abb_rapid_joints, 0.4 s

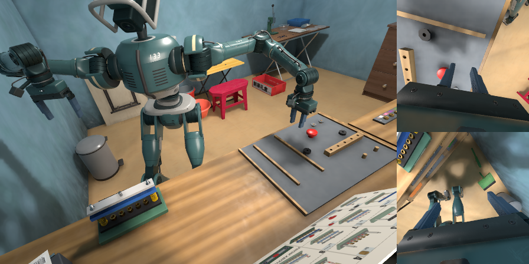R joints 128 65 -102 125 -64 99 -120, 329 -255 310, 0 0 -100, 0 -100 0, 110. L joints 89 124 -105 100 88 -75 -83, 150 629 82, 0 -1 -100, -86 -50 0, 36. Torso joints 317. Base. Camera 887 313 623, -79 -13 -60, -7 99 -13
T_ROB_R: MoveAbsJ [128.3,65.2,-102.3,125.3,-63.9,99.4,-119.5], vmax, fine, tool0;
T_ROB_R: g_MoveTo 110.0;
T_ROB_L: MoveAbsJ [89.0,124.1,-104.6,100.4,88.0,-74.8,-83.3], vmax, fine, tool0;
T_ROB_L: g_MoveTo 36.1;
Set_torso [316.8];
Set_base [0.0,0.0,0.0];

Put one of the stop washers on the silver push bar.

T_ROB_R: MoveAbsJ [128.4,65.1,-102.2,125.2,-63.8,99.5,-119.5], vmax, fine, tool0;
T_ROB_L: MoveAbsJ [91.0,121.4,-108.0,77.8,93.5,-73.3,-104.3], vmax, fine, tool0;
Set_base [0.1,0.3,0.0];
